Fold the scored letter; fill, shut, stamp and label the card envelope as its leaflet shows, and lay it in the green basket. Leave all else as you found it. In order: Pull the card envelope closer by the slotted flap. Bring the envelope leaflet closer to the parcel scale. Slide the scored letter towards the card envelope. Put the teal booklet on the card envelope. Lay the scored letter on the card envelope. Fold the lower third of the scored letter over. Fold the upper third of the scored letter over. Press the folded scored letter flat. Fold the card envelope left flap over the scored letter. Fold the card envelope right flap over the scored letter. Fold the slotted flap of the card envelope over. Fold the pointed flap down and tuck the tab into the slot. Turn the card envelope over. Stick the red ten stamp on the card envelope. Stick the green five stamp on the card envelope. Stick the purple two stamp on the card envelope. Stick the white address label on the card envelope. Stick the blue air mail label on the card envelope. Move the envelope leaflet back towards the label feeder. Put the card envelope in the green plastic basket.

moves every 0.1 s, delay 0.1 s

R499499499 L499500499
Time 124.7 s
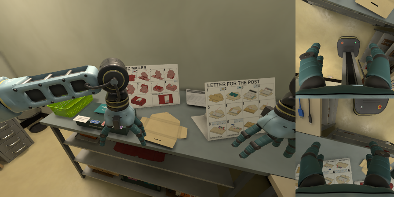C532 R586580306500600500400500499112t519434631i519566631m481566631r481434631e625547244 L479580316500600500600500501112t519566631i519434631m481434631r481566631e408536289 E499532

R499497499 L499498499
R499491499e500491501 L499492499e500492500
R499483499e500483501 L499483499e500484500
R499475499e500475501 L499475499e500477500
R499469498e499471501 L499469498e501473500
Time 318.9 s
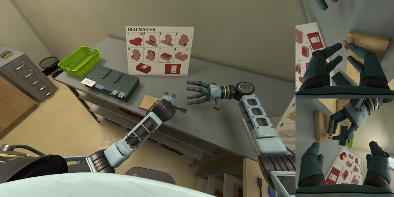C554 R551617341405527517472404497112t518434631i519566631m481566631r481434631e595599256 L527634342525571566475571434012t519514631i519486631m481486631r481514631e456616259 E510554

L499499499e493500511
Le480497529
L499499500e470493545
Le467486553
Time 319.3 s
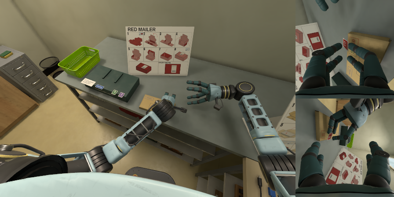C554 R551617342405527517472404497112t518434631i519566631m481566631r481434631e595599256 L528634342525570567475571434012t519514631i519486631m481486631r481514631e450616267 E510554

L498500500e469480555
Le473474555
Le477468553
Le482463551
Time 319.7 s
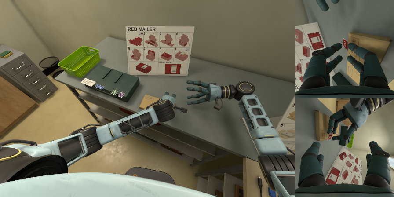C554 R551616341405527517472404497112t518434631i519566631m481566631r481434631e595599256 L528634342525570567475571435012t519514631i519486631m481486631r481514631e441608285 E510554

L498502500e488467540
L498507499e494479523
L498511498499500500500e498492508
L499513498
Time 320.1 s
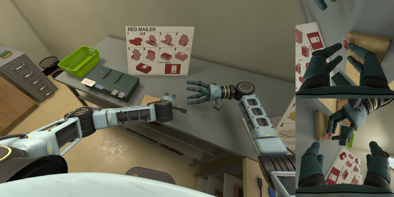C554 R551617341405527517472404497112t518434631i519566631m481566631r481434631e595599256 L527636342525570567475571434012t519514631i519486631m481486631r481514631e438600295 E510554

L499512498497500501500
L500507500490500504500
L500502501484500507500
L500500502480500508500
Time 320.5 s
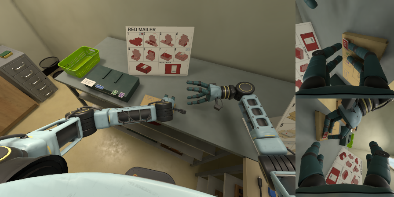C554 R551617341405527517472404497112t518434631i519566631m481566631r481434631e595599256 L527640342522577560473564428012t519514631i519486631m481486631r481514631e440599296 E510554

L500499501479500509500
L500499501479499509500t499501500
L500499501479499509500
L500500501480500508500
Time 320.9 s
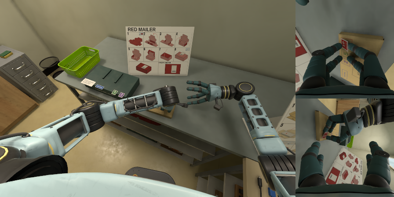C554 R551617341405527517472404497112t518434631i519566631m481566631r481434631e595599256 L527640342512592538468540414011t518513631i519486631m481486631r481514631e448596299 E510554

L500500501480500508500
L500501500480500508500
L500501501479499509500
L500501500479499509500
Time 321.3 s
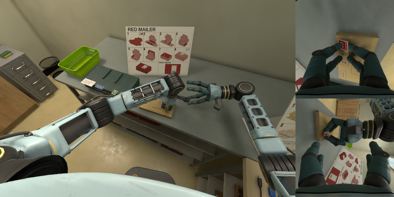C554 R551617341405527517472404497112t518434631i519566631m481566631r481434631e595599256 L528641342502599514465514407011t518513631i519486631m481486631r481514631e457590301 E510554

L499501500483499507500t501502501
L499501499490500504500
hold
L498502498499500501500
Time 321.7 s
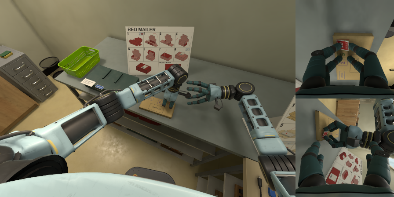C554 R551617341405527517472404497112t518434631i519566631m481566631r481434631e595599256 L528641342496600499465497406014t519515632i519485631m481486631r481514631e465585301 E510554

Lt500499500i500501500
Li500502500
Lt500507499i500494500m500493499r500507500
L498502497t500508499i500493500
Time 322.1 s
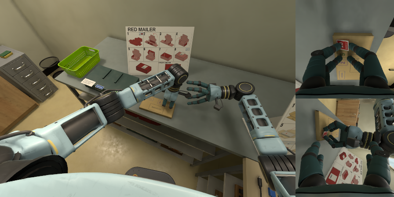C554 R551617341405527517472404497112t518434631i519566631m481566631r481434631e595599256 L528641342496600498466497406016t519517632i519484631m481485631r481515631e465585301 E510554

L497501496t500507499i500492500m500494500
L497500496t500501500
L497500497i500496501
L497500497
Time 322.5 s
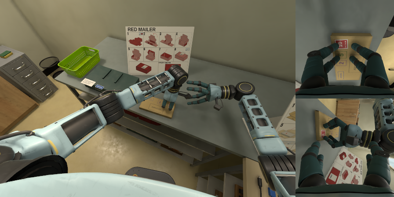C554 R551617341405527517472404497112t518434631i519566631m481566631r481434631e595599256 L527641341496600498465497406028t519522631i519478631m481480631r481521631e464586301 E510554

L498498497
L498496496
L498495495i500501500
L497495493i500502500
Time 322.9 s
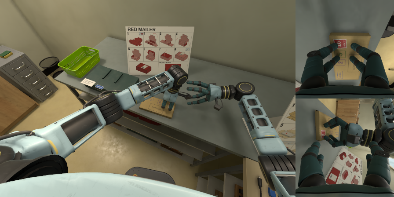C554 R551617341405527517472404497112t518434631i519566631m481566631r481434631e595599256 L527640340496600499465497406029t519521631i519477631m481480631r481521631e463587301 E510554

L497499492
L497504494i500502500
L498506496
hold
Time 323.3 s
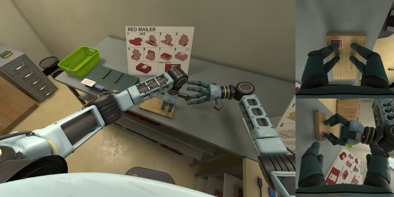C554 R551617341405527517472404497112t518434631i519566631m481566631r481434631e595599256 L526641338496600499465497406027t519521631i519479631m481480631r481521631e462588301 E510554

L499500499
L499495499
L494485501501500500500e493495506
L485471507504501498500
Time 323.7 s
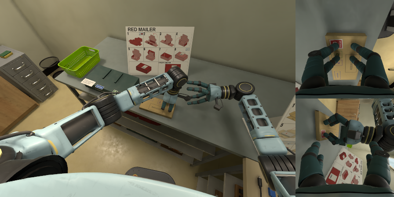C554 R551617341405527517472404497112t518434631i519566631m481566631r481434631e595599256 L526639338496600499466497406026t519521631i519479631m481480631r481521631e461588301 E510554

R491499502 L472465511509501496500
R476499507 L458468510514501494500
R470499510 L448474507517501492500
R477499507 L443478504519501492500
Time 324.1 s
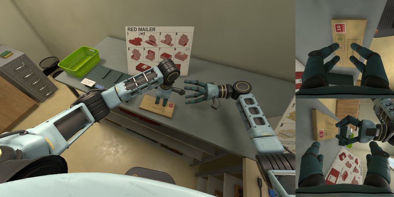C554 R546617343405527516472404497112t518434631i519566631m481566631r481434631e593600258 L514628342503599514465514407026t519521631i519479631m481479631r481521631e444590303 E510554

L442480503519502492500
L443482503519502492500
L443484504519501492500
L443488504520501492500
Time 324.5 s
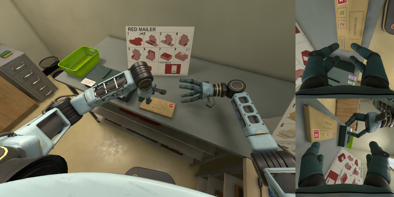C554 R543616344405527516472404497112t518434631i519566631m481566631r481434631e592600258 L495621344513592536466539414026t519521631i519479631m481479631r481521631e419592297 E510554

R499499499 L442493504520501492500
L442499504520501492500e428476456
L442504504520501492500
L442508504520502492500
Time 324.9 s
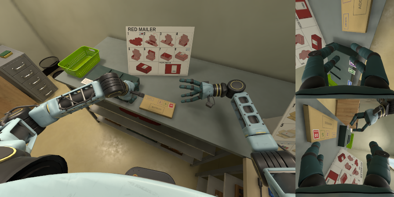C554 R543616344405527517472404497112t518434631i519566631m481566631r481434631e592600258 L475620347523579557471561427026t519521631i519479631m481479631r481521631e394585282 E510554

L442511504520502492500
L442513504520502492500
L444513504520502492500
L446513503519502492500
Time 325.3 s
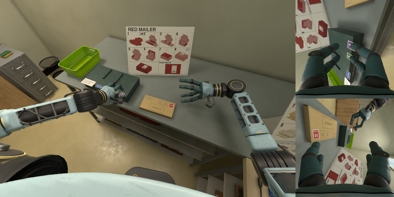C554 R544616344405528517472404497112t518434631i519566631m481566631r481434631e592600259 L454624349530560574477580445026t519521631i519479631m481479631r481521631e378567267 E510554

L454512501516503493500
L472509499
L488504498504502498500
hold
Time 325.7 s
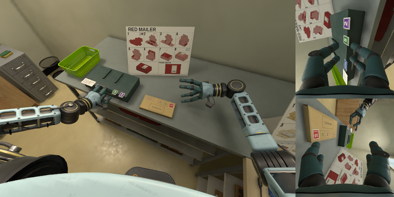C554 R544616345405528517472404497112t518434631i519566631m481566631r481434631e592600259 L443627350536547580481588457026t519521631i519479631m481479631r481521631e376557265 E510554

hold
hold
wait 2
R501500499 L501499499
L502499498
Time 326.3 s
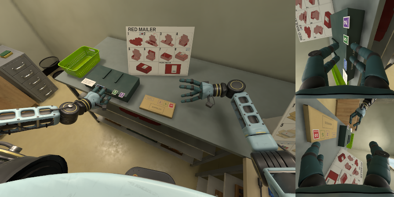C554 R544617344405528517472404497112t518434631i519566631m481566631r481434631e592600259 L443627350536547581481588457026t519521631i519479631m481479631r481521631e376557265 E510554

hold
R501499499
L500499499
hold
Lt500498500i500502500m500502500r500498500
L502505504t500497500i500505499m500505499r500495499
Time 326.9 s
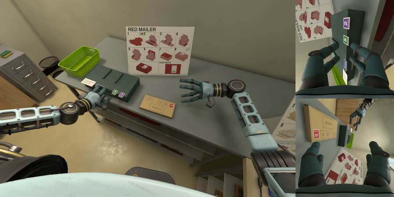C554 R544617345405528517472404497112t518434631i519566631m481566631r481434631e592600259 L443627350536547581481588457026t519521631i519479631m481479631r481521631e376557265 E510554

L505512512t500499500i500501500m500501500r500499500
L507515515t500499500
L507513514i500499500
L505508508
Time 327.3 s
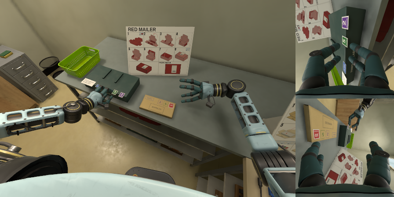C554 R544617345405528517471404497112t518434631i519566631m481566631r481434631e592600259 L444631354536547581481588457022t519519631i519481631m481481631r481519631e377567265 E510554

hold
L501500500
hold
hold
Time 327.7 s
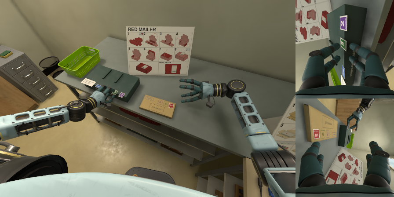C554 R544617345405528517472404497112t518434631i519566631m481566631r481434631e592600259 L445633356536547581481588457022t519519631i519481631m481481631r481519631e378569265 E510554

Lt500498500i500502500m500503500r500498500
L500499499t500495500i500505500m500505500r500495500
Lm500505500
Lt500495500i500505500m500505500r500495500
Lt500495500i500505500m500505500r500495500
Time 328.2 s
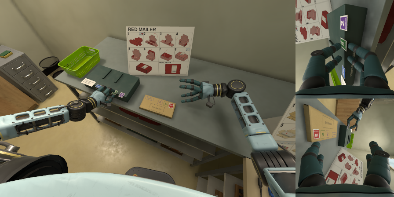C554 R544617345405528517472404497112t518434631i519566631m481566631r481434631e592600259 L445633356536547581481588457012t519514631i519486631m481486631r481514631e378569265 E510554

Lt500495500i500505500m500505500r500495500
Lt500495500i500505500m500505500r500495500
Lt500495500i500505500m500505500r500495500
L500496499t500501500i500505500m500505500r500495500
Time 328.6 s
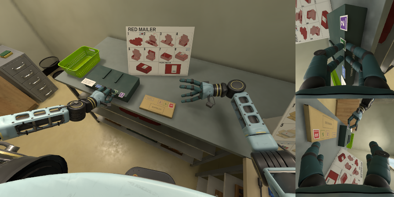C554 R544617345405528517472404497112t518434631i519566631m481566631r481434631e592600259 L445633356536547581481588457000t519508631i519491631m481492631r481509631e378569265 E510554

L501491500t499500500i500501500m500502500r500497500
L500484499t500496498i500505498m500505498r500496498
L499479496t500491497i500510495m500510495r500491495
L495476488t500490496i500513494m500513493r500488494
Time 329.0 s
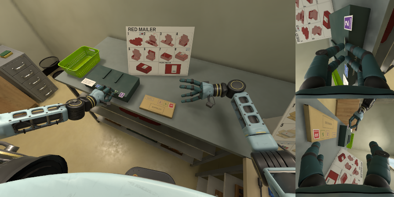C554 R544617345405528517472404497112t518434631i519566631m481566631r481434631e592600259 L445628356536547581481588457000t519506630i519493631m481494631r481506631e377565265 E510554

L493477481t500492497i500512494
L494484483
hold
hold
